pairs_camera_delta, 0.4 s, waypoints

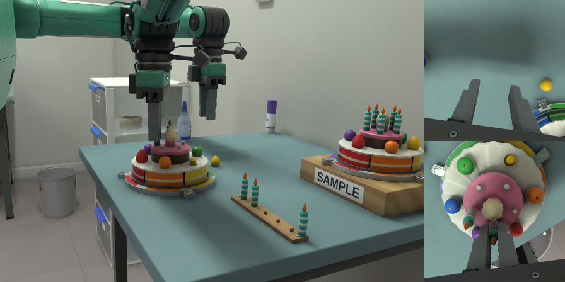R -109 -14 767, -3 97 23, -2 23 -97, 9. L -11 -66 960, -2 97 23, 36 23 -90, 37. Camera 260, 3 -97 -23

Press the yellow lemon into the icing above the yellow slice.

R: position x=+0 y=+0 z=+0 rotation rx=-0.1 ry=-0.2 rz=+0.0 grip=+11 | L: position x=+0 y=+0 z=+0 rotation rx=-0.1 ry=+0.0 rz=+0.1
